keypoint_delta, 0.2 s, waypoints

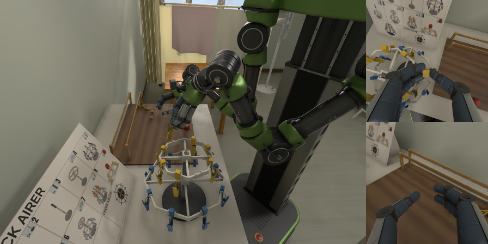R -85 529 835, -79 48 -39, -55 -26 79, 27, tips 0 -23 145, 12 22 147, -12 22 146. L -18 386 535, -49 86 -16, -26 3 97, 6, tips 0 11 145, 12 -11 147, -12 -12 146. Base. Camera 662, 2 58 81, 100 -3 0

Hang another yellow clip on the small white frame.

R457488513518561569549575586t500500500i500500500m500499500 L493507475526511489530513503t500492497i500508497m500507498 B500500500
